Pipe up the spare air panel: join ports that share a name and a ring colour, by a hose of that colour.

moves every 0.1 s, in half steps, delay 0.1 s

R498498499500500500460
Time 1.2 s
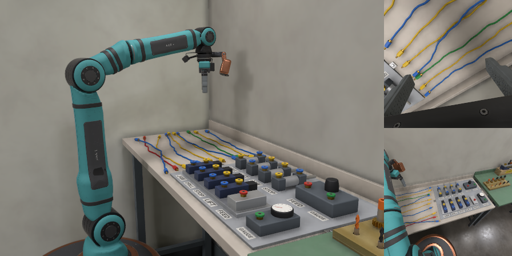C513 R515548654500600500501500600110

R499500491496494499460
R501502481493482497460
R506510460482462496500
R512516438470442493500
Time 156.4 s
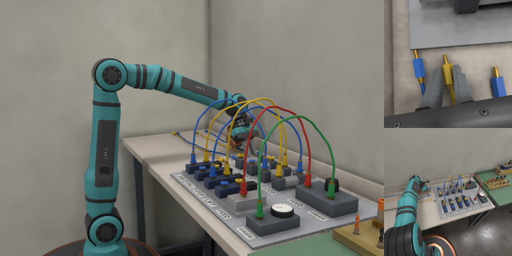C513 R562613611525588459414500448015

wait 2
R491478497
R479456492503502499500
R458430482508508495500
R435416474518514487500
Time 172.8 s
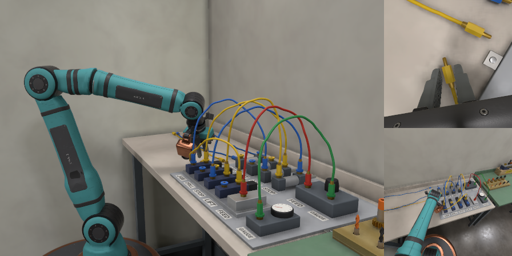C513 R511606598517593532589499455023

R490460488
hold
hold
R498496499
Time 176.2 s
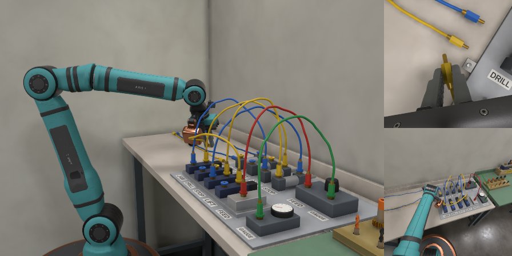C513 R520595597524595517592483465014

R628406505397444500500
R628406505395444508500
R626410500396448515500
R622420492401454519500
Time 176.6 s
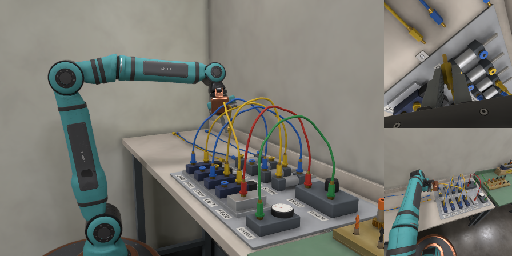C513 R540580597526592471596475508014

R608450468416466518500
R590486442436478512500
R568520414456488505500
R554540401471494498500
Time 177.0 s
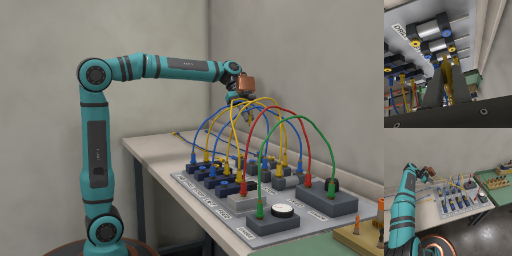C513 R559571594528572436593495536014

R544552395481498495500
R541556396483500494500
R537558401485500494500
R532558407487500495500
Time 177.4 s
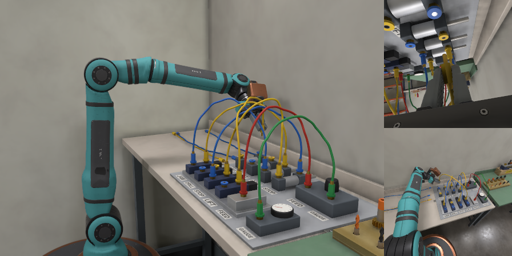C513 R567578578531562427592499539014

R522558429
R512552455494500498500
R504538478
hold
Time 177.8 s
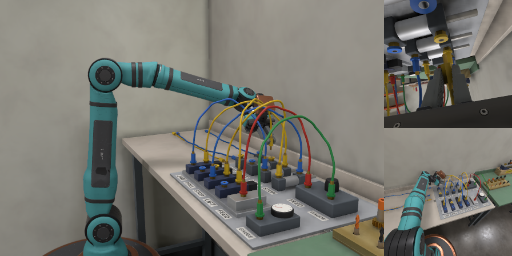C513 R572587566532556424592500539014

hold
hold
hold
R497504497499500502500
R497512497497500501500
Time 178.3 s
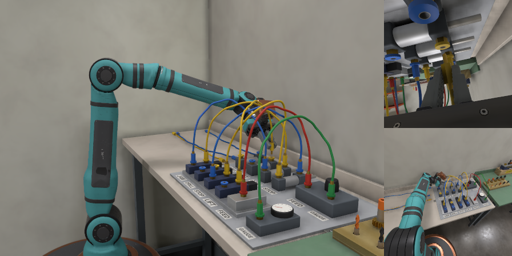C513 R573590565532556424592500539014

R499516497
R498518499
R498518499
R498522499502500501500
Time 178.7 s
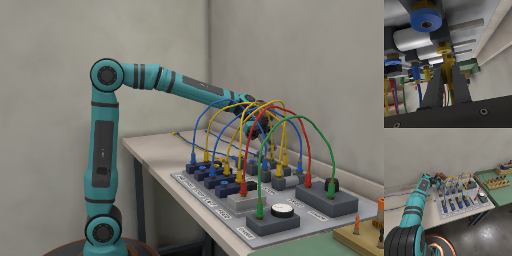C513 R573593565532555423592501539014

R499530497504500501500
R500540496507500505500
R500538494507500505500
R500536494509500505500
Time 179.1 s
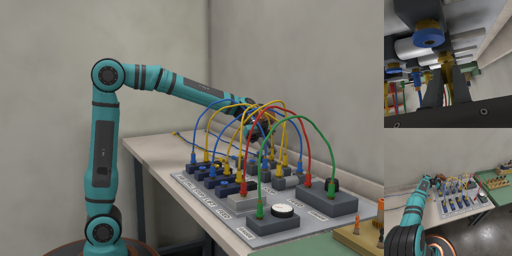C513 R573596565532556424592500539014

R500534494
R500530494507500505500
R500514496501500503500
R499498497497500501500
R499496497
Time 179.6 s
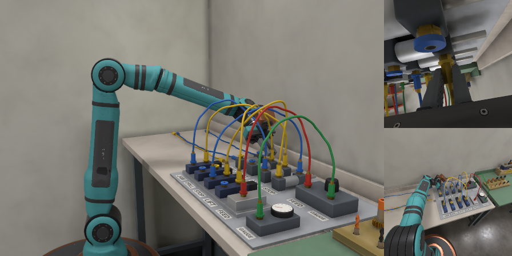C513 R573597565532556424592500539014

R499494497
R497494497498500499500
hold
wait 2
R499494497498500499512
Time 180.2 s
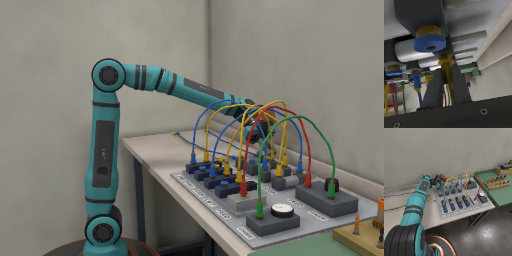C513 R573597565532556423592501539014

hold
hold
R498498499
hold
hold
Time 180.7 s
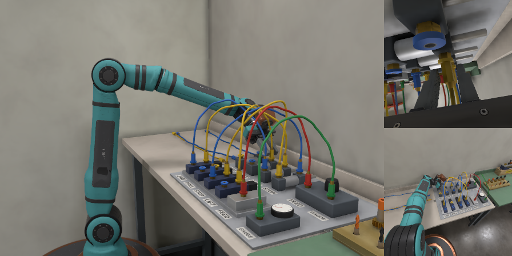C513 R573596565532555423592501539026

hold
R490486515
R484474532499498502500
R473460556497490514500
R465454570494478532500
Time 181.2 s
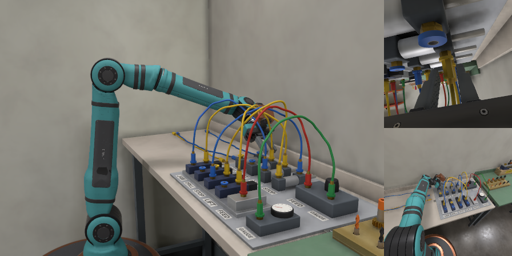C513 R571594568532555423592502540026

R461456571488460555500
R458462566485444575500
R459466559482432587500
R459470559481426591500
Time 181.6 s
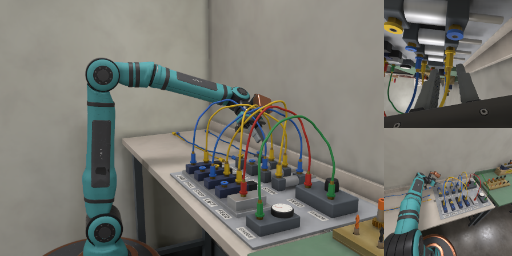C513 R565588579531560426575532558026

R459470559482420589500
R459472559482418587500
R459474557483416585500
R459482557483414585524
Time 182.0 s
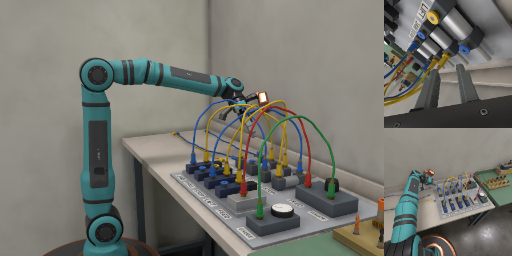C513 R559583589530568433519564574026

R459490557483412581500
R458500557483410579500
R459510557484408577500
R459518557485406575500
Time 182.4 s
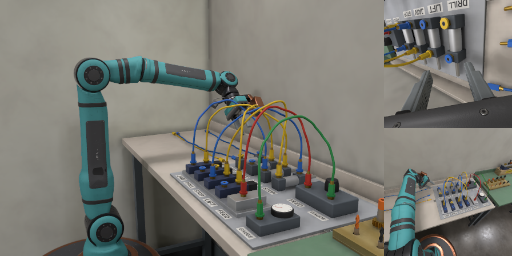C513 R552582599528575440453565560050

R459526557485404574500
R459528557487402570500
R459530557488400568500
R459532557488398566500
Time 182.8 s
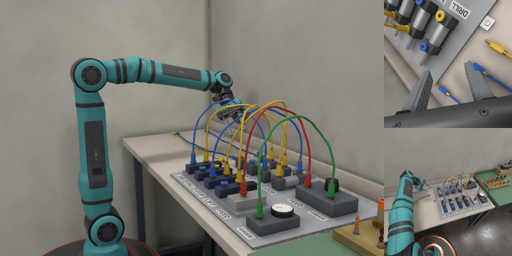C513 R546586608526581448409539516050

R461536554490402560500
R465544547491408554500
R477552528494434538500
R489552511496460522500
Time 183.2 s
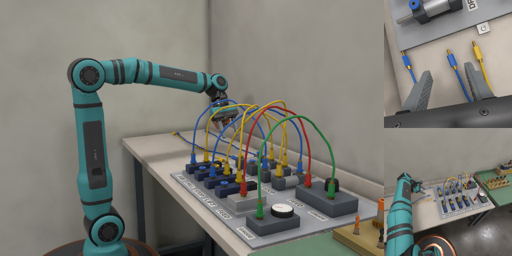C513 R540593617524587456407507463050

R497538501
R499520497500494504500
R499506497
hold
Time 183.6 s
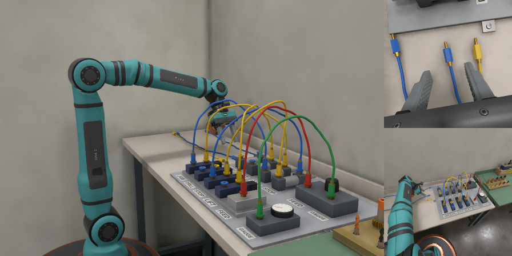C513 R540599618523588458412500452050

hold
hold
R502512490500500500474
R507526481
R512542473498500499500
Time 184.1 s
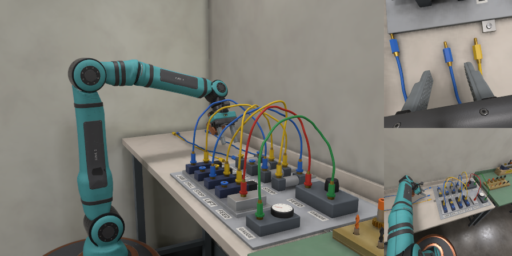C513 R540600617523588459412500452040

R514552467
R513550471499500497500
R510542474
R508534479
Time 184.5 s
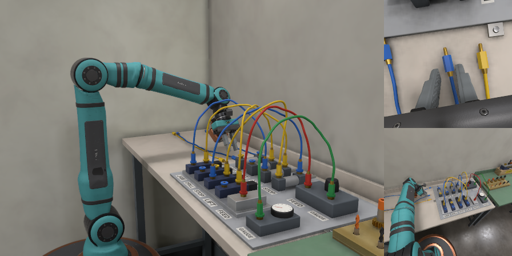C513 R542608613523588458412500452024

R506528483
R504520489
hold
hold
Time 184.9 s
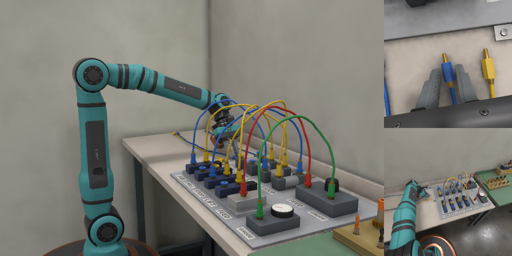C513 R544613610523588458412500452024

hold
R499498497500500500476
hold
hold
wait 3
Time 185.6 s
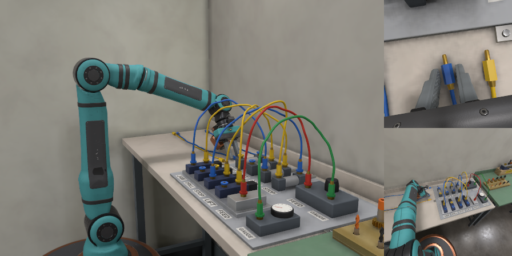C513 R544614610523588458412500452024

hold
hold
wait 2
R498476499
R494452498503502499500
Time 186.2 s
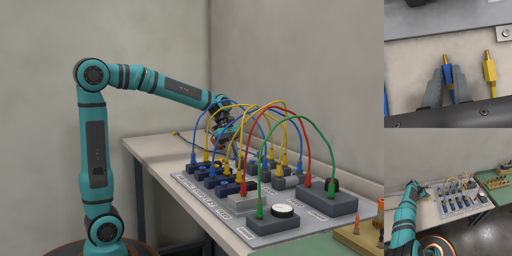C513 R544614610523588458412500452015

R476426489512508492500
R453412478523518483500
R422418462539534474500
R397434451555546467500
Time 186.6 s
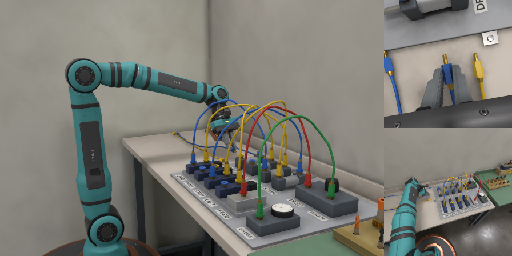C513 R540602608526589463410509458015

R377450439566556465500
R368456436573560465500
R369460439575560470500
R378462444573556476500
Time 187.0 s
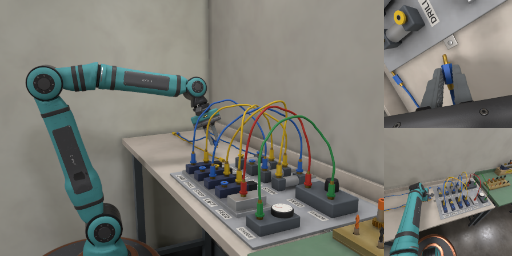C513 R521594598536593488407535495015

R389466448566552482500
R402470455558544487500
R415474460552538492500
R425476466547532494500
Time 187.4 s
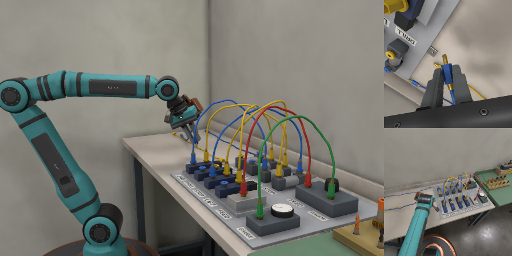C513 R503589590545589511415539535015

R431478468544530495500
R436478470539526498500
R445482471537524499500
R450484473534522500500
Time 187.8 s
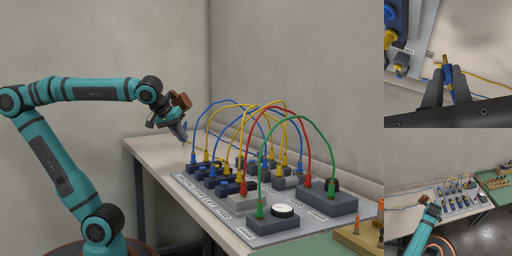C513 R491585584550583525424529558015

R453484472533520502500
R451484471533520502500
R459484466532520501500
R472488455530518500500
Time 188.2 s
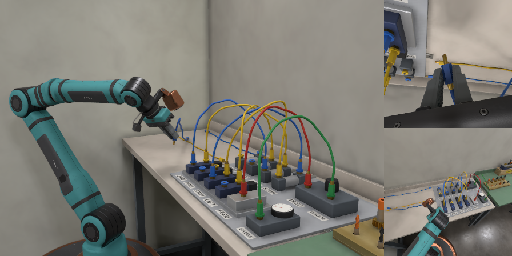C513 R483583580554577534431516571015

R485490443526516499500
R493492433524516498500
R497492427522516498500
R516496406519516494500
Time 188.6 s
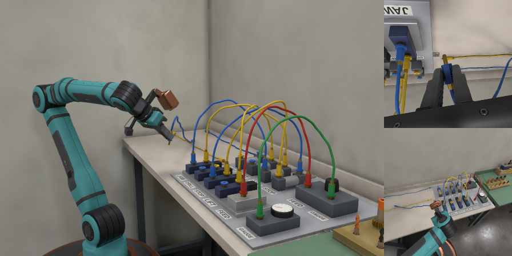C513 R480581571558571540439506579015

R538498382514514492500
R557502359511514489500
R565502349509514488500
R567502348507516488500
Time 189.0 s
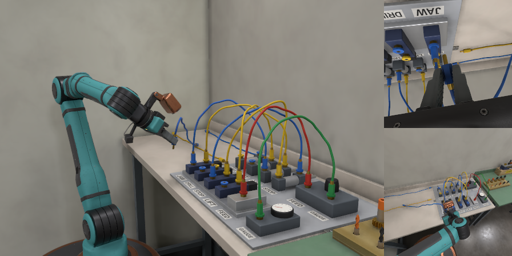C513 R486581552565564541445502584015

R567502350507516486500
R567502350507516486500
R567502350507514486500
R567500350507514486500
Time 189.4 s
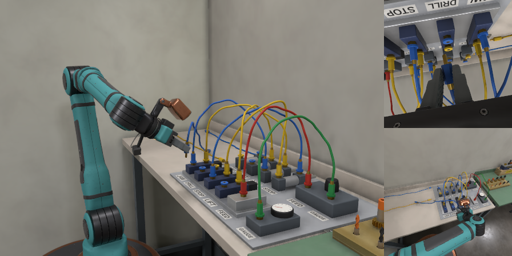C513 R497581528573557538453502588015

R567502354510514485500
R575506379509512486500
R585512410507510488500
R591520457
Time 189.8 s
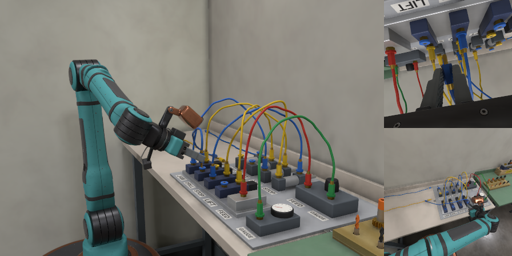C513 R509582505579550535459500591015

R586526492
R566532512
R540536513
R518528509
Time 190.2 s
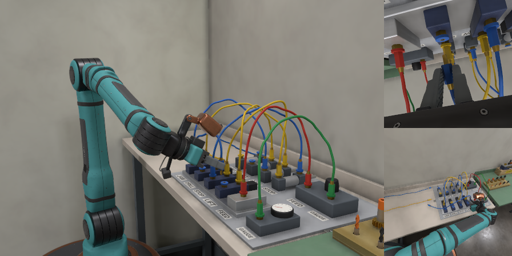C513 R523587502581548534461501592015

hold
hold
R499498504
hold
hold
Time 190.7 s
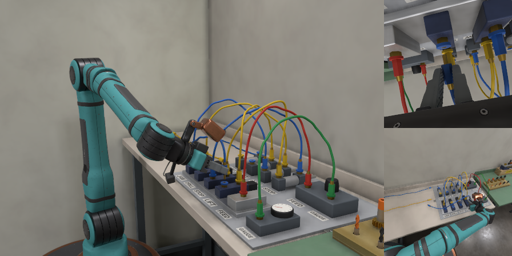C513 R524590503581547534461501592015

hold
hold
R498496506
hold
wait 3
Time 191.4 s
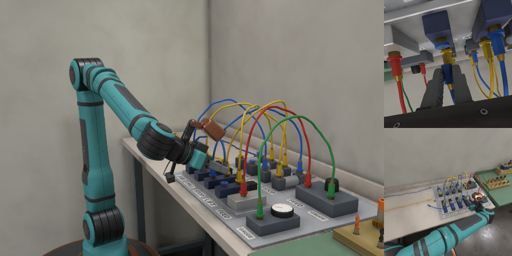C513 R524590503581548534461501592015

R497504501503502499500
R496512500504502500500
R496516499
R497518501
R499518502
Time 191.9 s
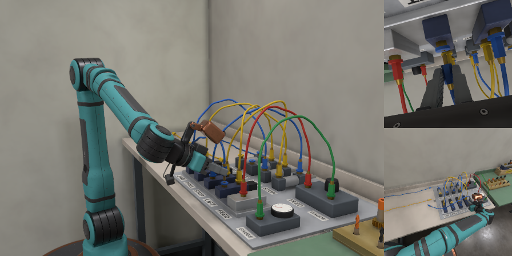C513 R524591503581547534462499592015

R499522502
R499528502499498504500
R501536503497498507500
R503538503497500509500
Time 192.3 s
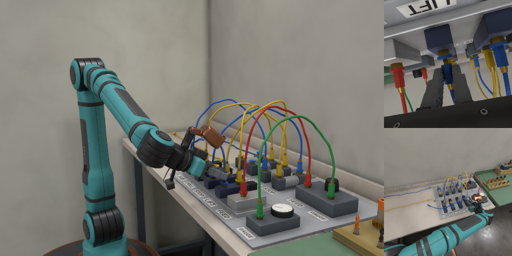C513 R524595503581547535461499592015

R503536503497500509500
R503532503
R501530503
R499514502500500504500
